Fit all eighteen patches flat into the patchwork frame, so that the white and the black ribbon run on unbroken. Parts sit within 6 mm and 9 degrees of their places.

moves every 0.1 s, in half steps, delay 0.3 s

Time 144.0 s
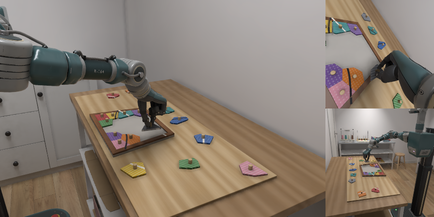C522 R487593453500600500550500587000t515537624i516560625m506544570r490540563l479539556e425524372

R493520506
R497510501500498500500
hold
hold
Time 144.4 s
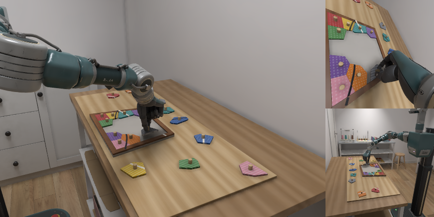C522 R485598456500600500529500596000t515537624i516560625m506544570r490540563l479539556e428525375

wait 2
R496500500
R495502498501502498500
R495504496502504496500
R494504495502504496500
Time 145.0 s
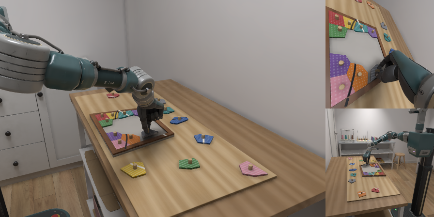C522 R485600456500600500529500596000t515537624i516560625m506544570r490540563l479539556e429525375

R495504496501504498500
R496504498
R497506501
R497508501
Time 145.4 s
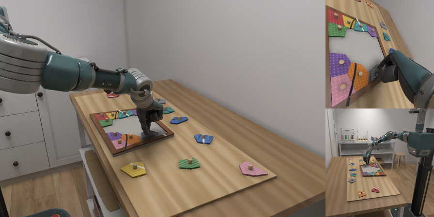C522 R485601455502600501530498595000t515537624i516560625m506544570r490540563l479539556e427525374

R496506498
R496504494
R495502491
R496502494
